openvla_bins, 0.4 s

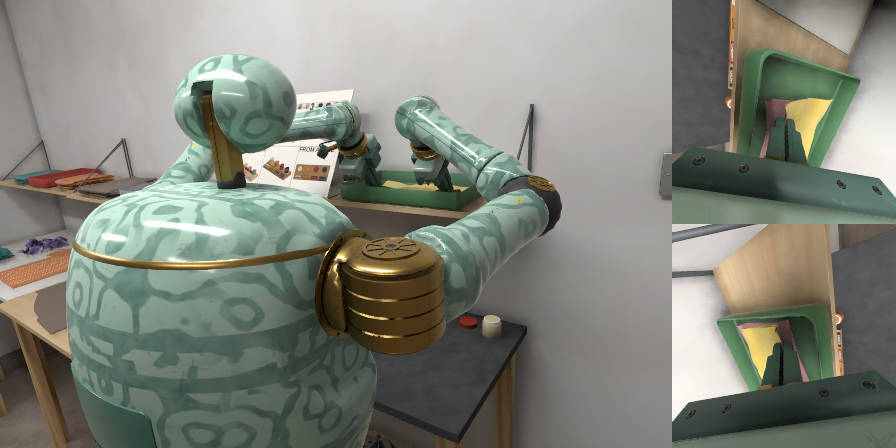R 247 -78 988, 43 61 67, -45 79 -42, 2. L 98 -97 1102, 43 61 67, 45 -79 43, 2. Base. Camera 613, -9 -95 -28

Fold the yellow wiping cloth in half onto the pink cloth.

128 128 128 128 128 128 47 128 128 128 128 128 128 47 128 128 128
